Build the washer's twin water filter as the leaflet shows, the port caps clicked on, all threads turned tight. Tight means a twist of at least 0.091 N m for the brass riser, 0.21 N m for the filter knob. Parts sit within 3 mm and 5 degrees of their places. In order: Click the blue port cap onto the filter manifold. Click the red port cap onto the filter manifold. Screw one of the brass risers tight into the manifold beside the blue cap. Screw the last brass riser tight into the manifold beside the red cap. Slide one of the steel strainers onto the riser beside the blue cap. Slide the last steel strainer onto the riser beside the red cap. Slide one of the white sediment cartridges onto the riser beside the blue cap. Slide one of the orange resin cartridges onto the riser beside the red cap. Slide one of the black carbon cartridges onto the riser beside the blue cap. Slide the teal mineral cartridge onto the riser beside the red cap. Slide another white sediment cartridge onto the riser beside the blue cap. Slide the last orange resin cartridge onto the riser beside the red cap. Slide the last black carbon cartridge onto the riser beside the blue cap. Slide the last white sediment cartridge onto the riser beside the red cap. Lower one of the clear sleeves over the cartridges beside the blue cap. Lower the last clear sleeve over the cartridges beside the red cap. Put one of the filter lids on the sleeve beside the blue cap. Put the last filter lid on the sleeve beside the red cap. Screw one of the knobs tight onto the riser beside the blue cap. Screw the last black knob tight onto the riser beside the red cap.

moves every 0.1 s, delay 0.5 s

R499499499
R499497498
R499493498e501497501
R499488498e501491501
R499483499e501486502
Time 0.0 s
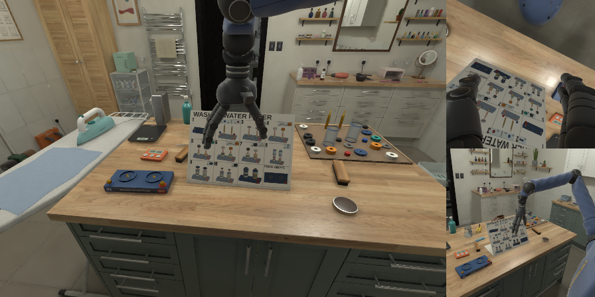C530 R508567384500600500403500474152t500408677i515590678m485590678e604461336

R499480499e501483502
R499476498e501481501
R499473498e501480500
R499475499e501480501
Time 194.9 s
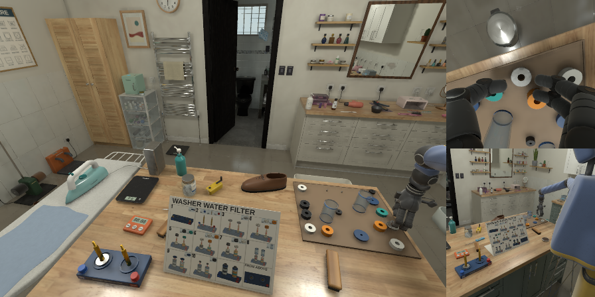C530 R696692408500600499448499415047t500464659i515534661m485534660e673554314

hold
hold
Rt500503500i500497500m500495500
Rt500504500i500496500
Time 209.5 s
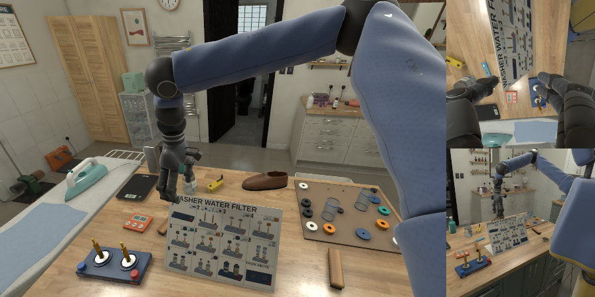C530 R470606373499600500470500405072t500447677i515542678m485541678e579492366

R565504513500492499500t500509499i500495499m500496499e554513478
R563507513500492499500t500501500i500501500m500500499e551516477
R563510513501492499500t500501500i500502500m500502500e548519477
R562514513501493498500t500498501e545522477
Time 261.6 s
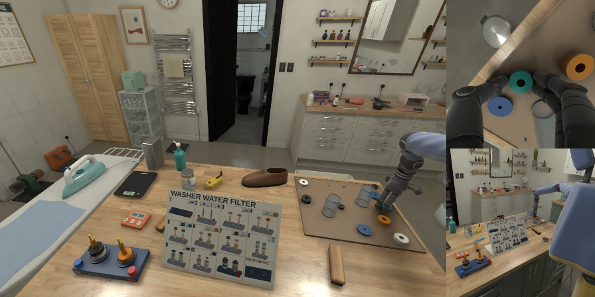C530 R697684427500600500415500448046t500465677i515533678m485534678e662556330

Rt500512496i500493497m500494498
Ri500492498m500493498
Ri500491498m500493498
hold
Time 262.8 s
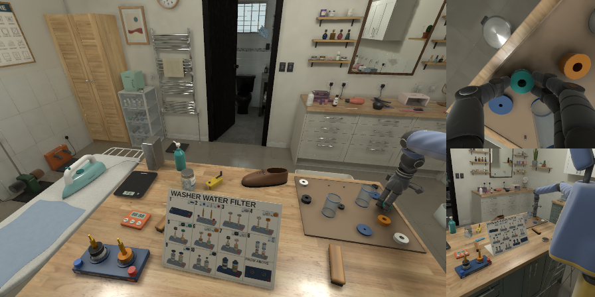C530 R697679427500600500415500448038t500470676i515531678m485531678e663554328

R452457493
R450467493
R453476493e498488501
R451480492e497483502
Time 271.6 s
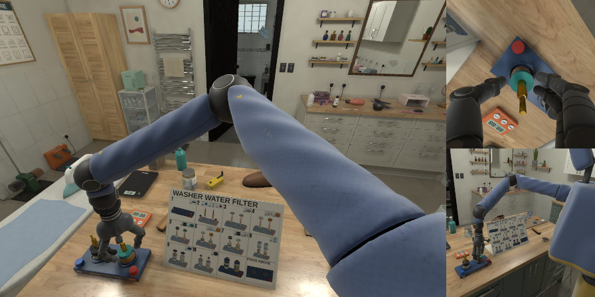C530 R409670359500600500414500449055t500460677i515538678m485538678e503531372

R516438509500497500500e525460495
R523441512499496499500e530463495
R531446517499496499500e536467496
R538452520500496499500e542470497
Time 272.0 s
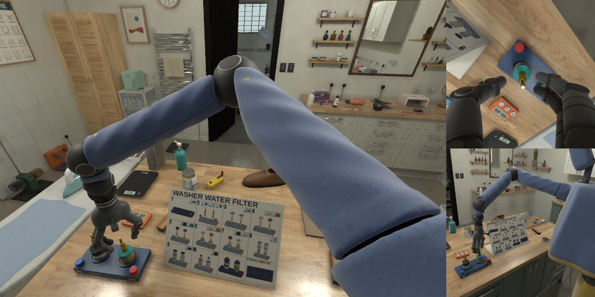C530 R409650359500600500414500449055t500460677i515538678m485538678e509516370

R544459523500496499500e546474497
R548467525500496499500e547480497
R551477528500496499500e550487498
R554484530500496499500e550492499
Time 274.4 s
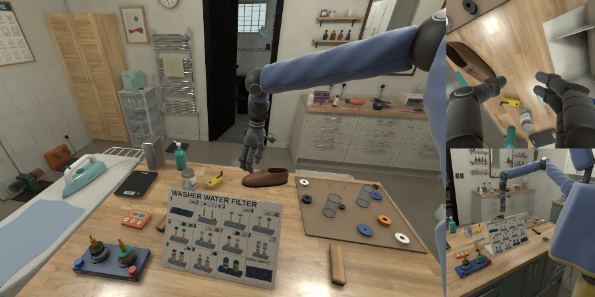C530 R536624430499600499442499419055t500460677i515538678m485538678e613504359

R553519528501496499500e507524503
R552520527501496499500e505529505
R551522527501496499500e500529507
R551525527501496499500e492523510
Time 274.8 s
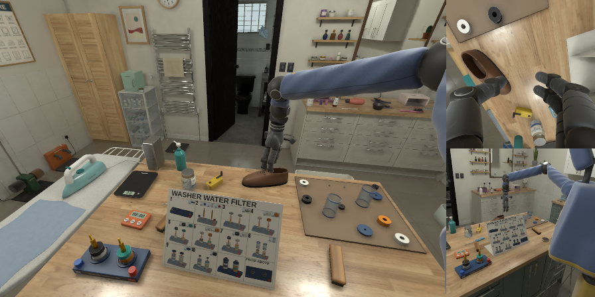C530 R559634443500600499448499414055t500460677i515538678m485538678e621514359

R549529526502496499500
R544533524502496500500
R537540520501496500500
R529543516501497499500
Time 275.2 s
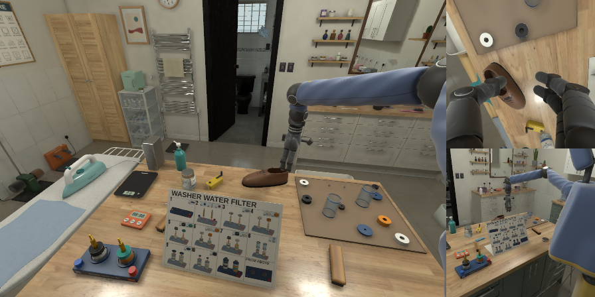C530 R583643456500600499454499411055t500460677i515538678m485538678e623525360

R516537509e485539512
R505527504e492536507
R500513500e495526505
R498503498e495516504
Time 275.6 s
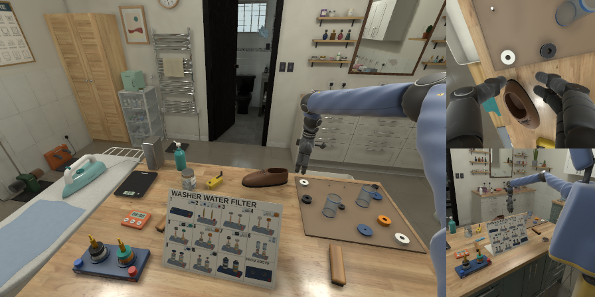C531 R604658468499600499459498409055t500460677i515538678m485538678e618536365

hold
hold
hold
hold
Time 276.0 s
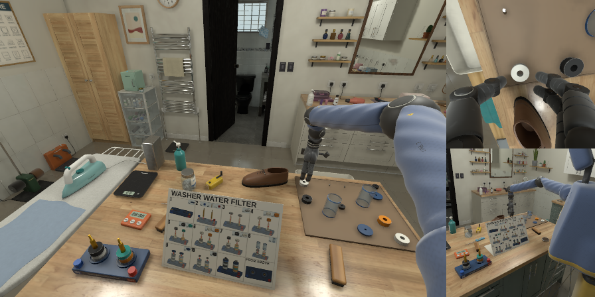C531 R611672471500600499461499408055t500460677i515538678m485538678e616547367

hold
hold
hold
hold
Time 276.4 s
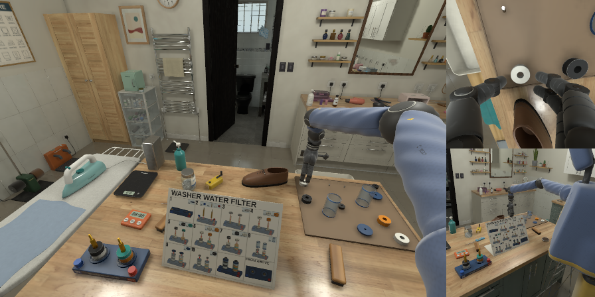C531 R611673472500600500461500408055t500460677i515538678m485538678e616548367

R499497498
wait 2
R500499498
R501505498
R502511498e491520506
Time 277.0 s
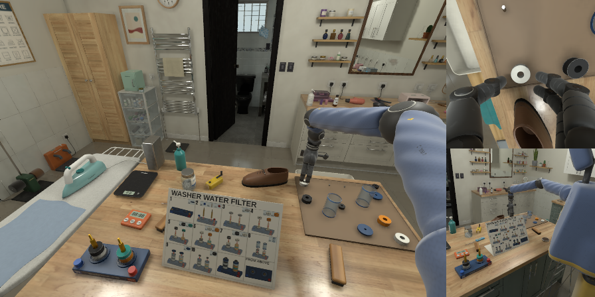C531 R611673472500600500461500408055t500460677i515538678m485538678e616548367

R502516499e490526506
R501517498e489523505
R500513498e489519505
R499506499
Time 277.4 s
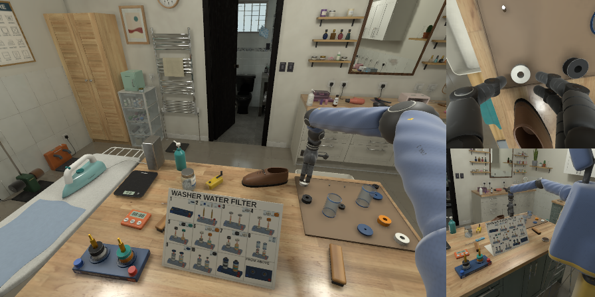C531 R611674472500600500461500408055t500460677i515538678m485538678e616549367

R499504497
hold
hold
R499498498t500505500i500495500m500496500
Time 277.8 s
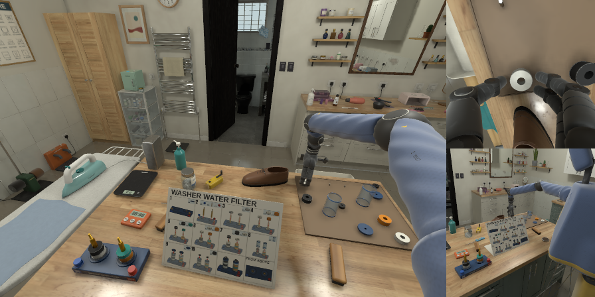C531 R612682472500600500461499408055t500460677i515538678m485538678e615556368

Rm500495500
Rt500506500i500495500
Rt500506500i500495500m500495500
Rt500506500i500495500m500496500
Rt500502500i500495500m500496500
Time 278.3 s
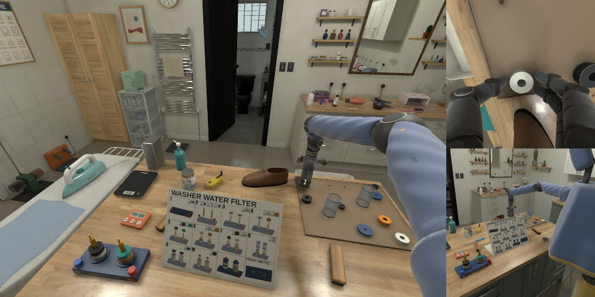C531 R612683472500600500461500408055t500460677i515538678m485538678e615557368

Rt500503499i500498499m500499500
Rt500507498i500496499m500496499
Rt500511497i500493498m500494499
Rt500511497m500493498
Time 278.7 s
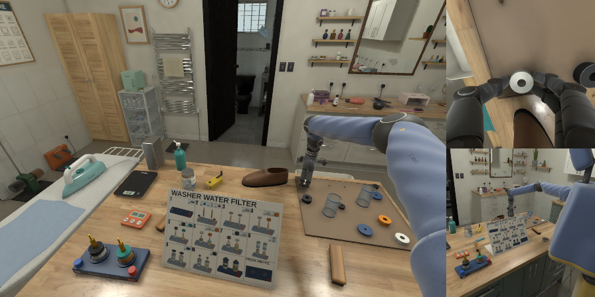C531 R612683472500600500461500408042t500468677i515532678m485532678e615557368

Rt500511497i500491498m500492498
hold
hold
R499487498
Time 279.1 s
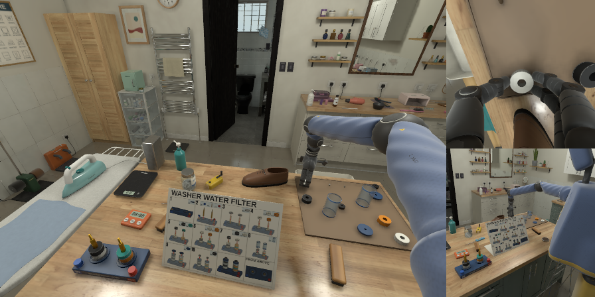C531 R612683472500600500461500408040t500469677i515531678m485532678e615557368

R497474498
R491459496
R483449494
R471445493
R458449491
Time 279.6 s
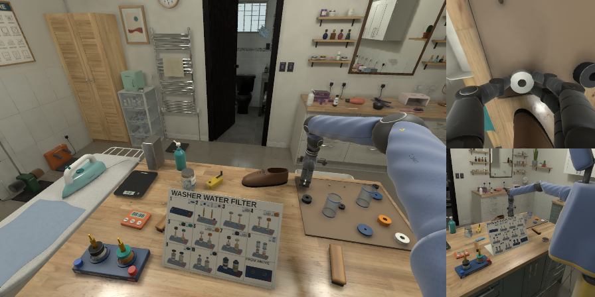C531 R612680472500600500461500408039t500469677i515531678m485532678e615556368

R449456490499499500500e488476504
R443463489
R439469488
R437474487e477483509
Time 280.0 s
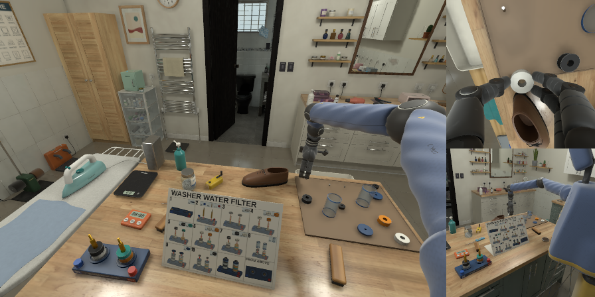C531 R602659470500600501461501408039t500469677i515531678m485532678e620544365

R437477488e473481510
R435479487e471485511
R435483486500499500500e471493512
R434486487e465487512
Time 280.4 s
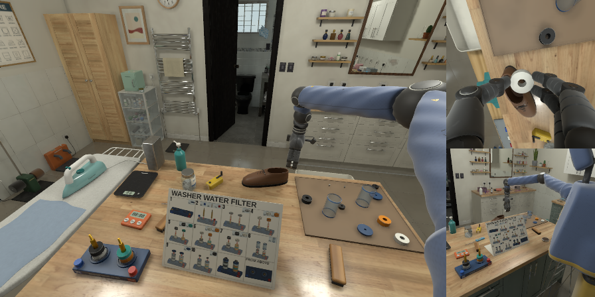C531 R581645466500600500462501408039t500469677i515531678m485532678e617534365

R434488487499499501500e461485512
R434488486e462492512
R434490485e463498512
R434491485e462500511
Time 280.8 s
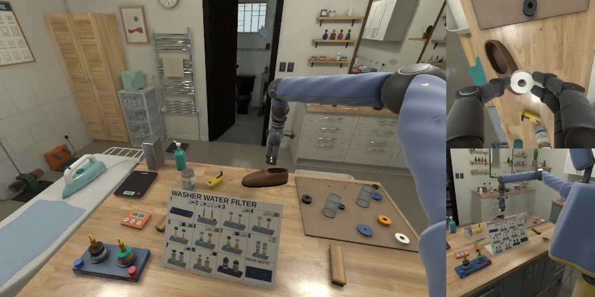C531 R553637461501600501462501407039t500469677i515531678m485532678e607526369

R434492484e458491508
R434492481e455488507
R435491480500499500500e457493506
R436494478e459500506
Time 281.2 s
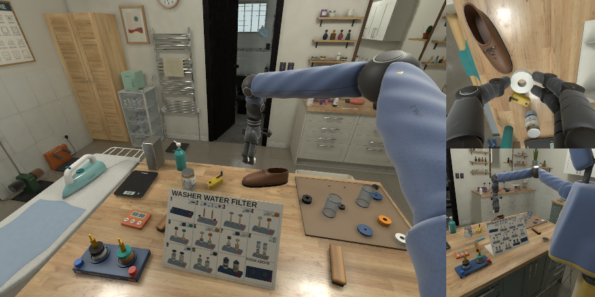C531 R524633455500600500463500407039t500469677i515531678m485532678e592520373

R436495477e460503505
R437495475500499501500e459502504
R438497473e458503503
R438497471e454494499
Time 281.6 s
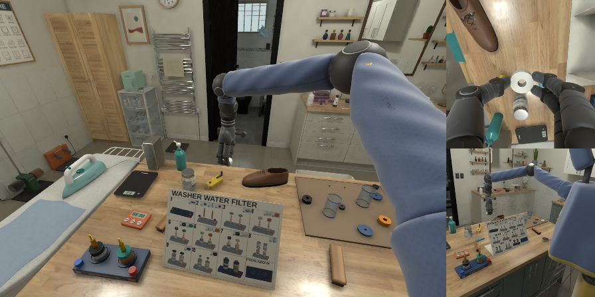C531 R496630447501600500464500407039t500469677i515531678m485532678e573515376

R439498468e453492497
R440498466e456499497
R443501463e459506498
R444503461e460507497
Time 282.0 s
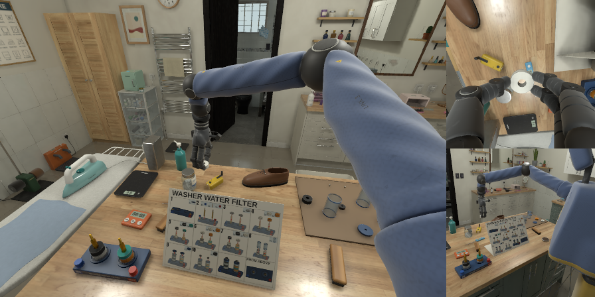C531 R468628437500600500465500407039t500469677i515531678m485532678e555514377

R446504459500499501500
R448505457
R451506454
R452508451
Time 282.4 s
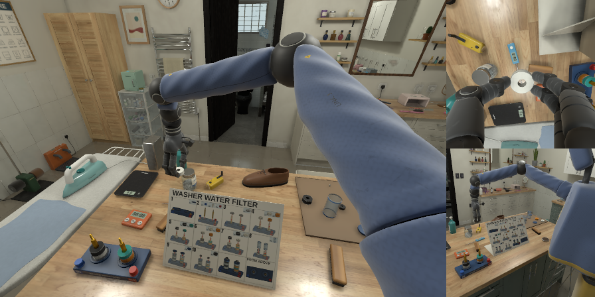C530 R443629422501600500465500407039t500469677i515531678m485532678e537511375

R453508451e460508491
R453508451500499500500
R453508451
R454509452
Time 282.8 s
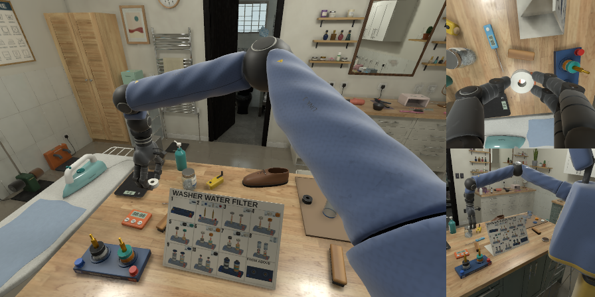C530 R420631404500600500465500406039t500469677i515531678m485532678e520514373

R456510453
R459511456e460513484
R470514468e469512487
R482517480
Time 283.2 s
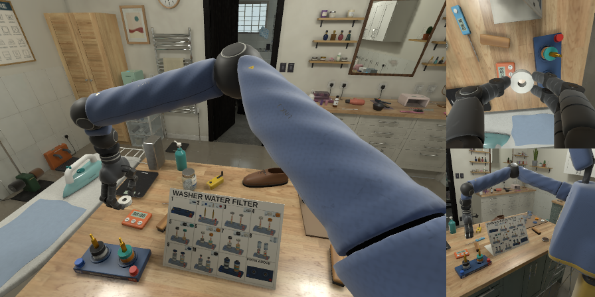C530 R400636382500600501466501406039t500469677i515531678m485532678e503518368

R493511491
R499503497
R501499500
hold
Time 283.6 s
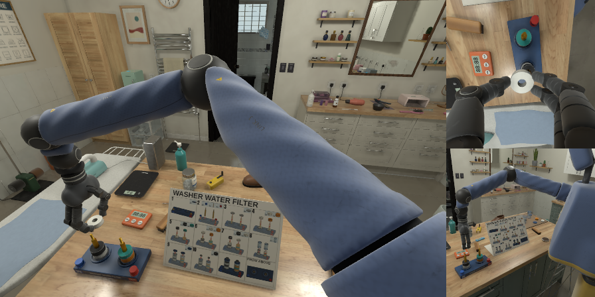C530 R382642364501600501466501406039t500469677i515531678m485532678e487522362

hold
hold
hold
R501500500
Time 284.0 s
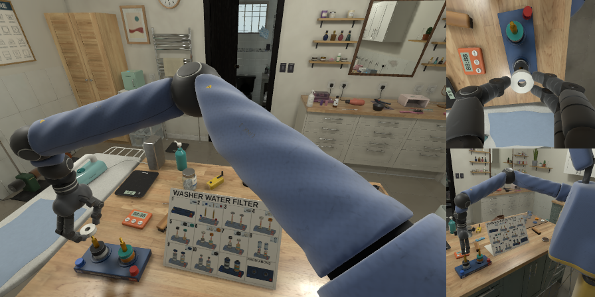C530 R381645362500600500466500406039t500469677i515531678m485532678e484525361

hold
R501499499
hold
hold
R500510499
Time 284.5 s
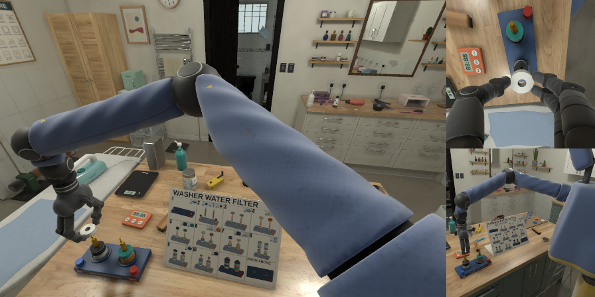C530 R381645363500600500466500406039t500469677i515531678m485532678e484525361

R500521499
R500525499
R500525499
R501526498
R501525498
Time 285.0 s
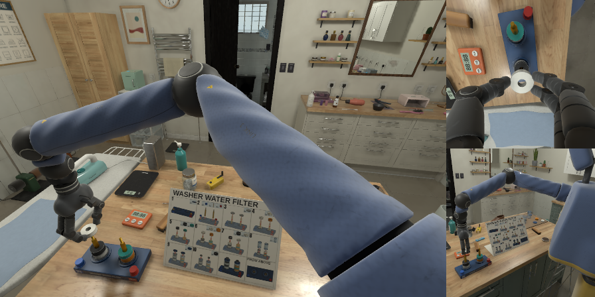C530 R381645363500600500466500406039t500469677i515531678m485532678e484526361

R500519499
R500513499
R501506499
Rt500507498i500493498m500493498
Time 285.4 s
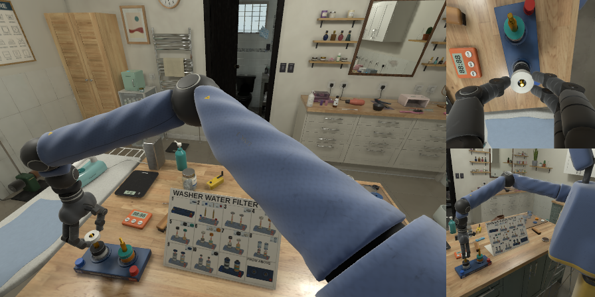C530 R381657363500600500466500406039t500469677i515531678m485532678e483534362

Rt500502500i500498500m500498500
Rt500499500i500501500m500501500
Rt500498500i500502500m500502500
Rt500497500i500503500m500503500
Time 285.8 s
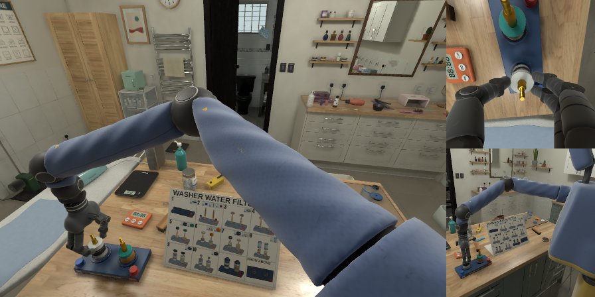C530 R381665363500600500466500406039t500469677i515531678m485532678e482539362

Rt500496500i500504500m500504500
Rt500493500i500506500m500506500
Rm500504500
Rm500502500
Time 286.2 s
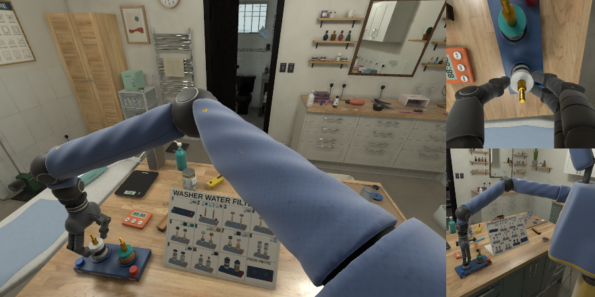C530 R381665363500600500466500406042t500468677i515532678m485533678e482539362

R500496498
R500487498e500492499
R500474499e502485499
R503459501e507476500
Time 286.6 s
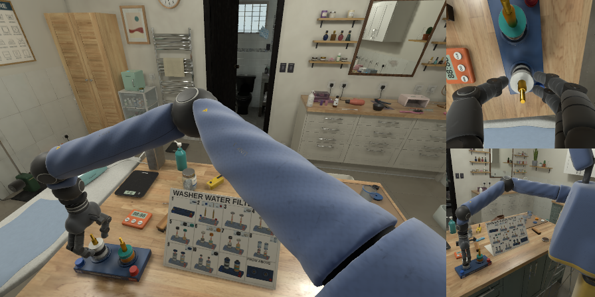C530 R381665363500600500466500406053t500462677i515537678m485538678e482539362

R509448502e513468501
R518442505499500500500e522463504
R527442507
R536446510
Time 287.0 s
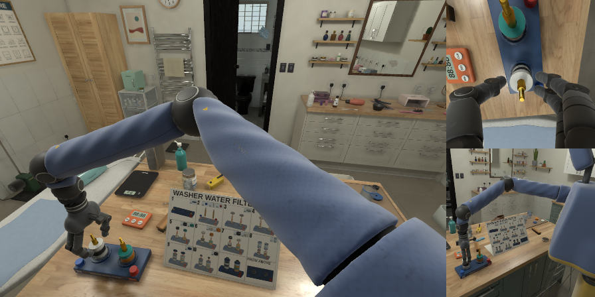C530 R381662362500600500466500406056t500460677i515539678m485538678e483535362

R543452512
R548458514
R553464516e550474508
R555468516e552477507
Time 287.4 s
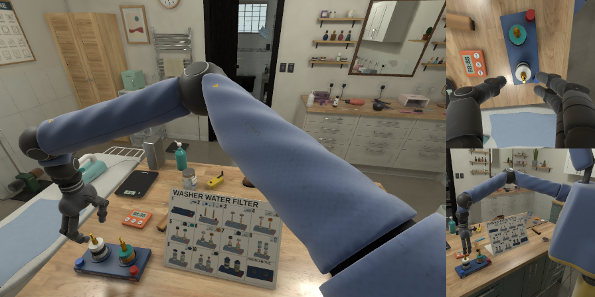C530 R387639365499600500466500406056t500460677i515539678m485538678e494519364

R556471516e553479505
R556476516e551470497
R556479516e550472495
R558481517e553483497
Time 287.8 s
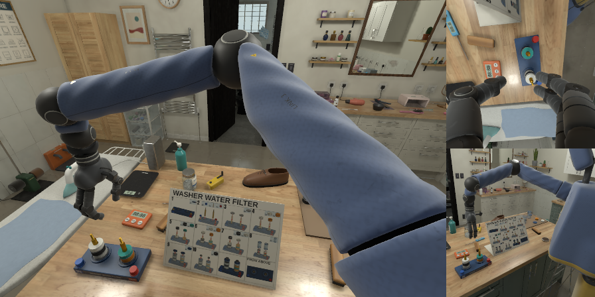C530 R406619370499600500466500406056t500460677i515539678m485538678e515505369

R559483517500500499500e554488497
R561487516e551479489
R562489515e551480487
R562492513e553492490
